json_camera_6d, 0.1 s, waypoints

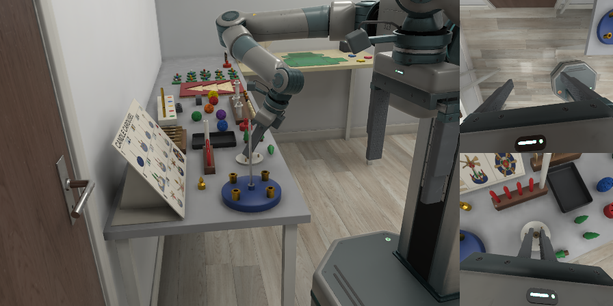R 59 -8 1214, -38 73 56, 43 -40 81, 17. L 254 26 583, 4 90 42, -22 -40 89, 128. Base. Camera 541, -4 -91 -42
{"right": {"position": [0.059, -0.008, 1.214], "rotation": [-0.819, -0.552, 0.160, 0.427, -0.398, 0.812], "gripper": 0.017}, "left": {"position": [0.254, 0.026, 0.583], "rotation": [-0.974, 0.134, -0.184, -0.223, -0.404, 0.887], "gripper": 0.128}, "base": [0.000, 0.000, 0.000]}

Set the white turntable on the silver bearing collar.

{"right": {"position": [0.056, -0.045, 1.175], "rotation": [-0.820, -0.551, 0.156, 0.423, -0.398, 0.814], "gripper": 0.000}, "left": {"position": [0.254, 0.026, 0.584], "rotation": [-0.974, 0.133, -0.184, -0.223, -0.403, 0.888], "gripper": 0.128}, "base": [0.001, 0.000, 0.000]}
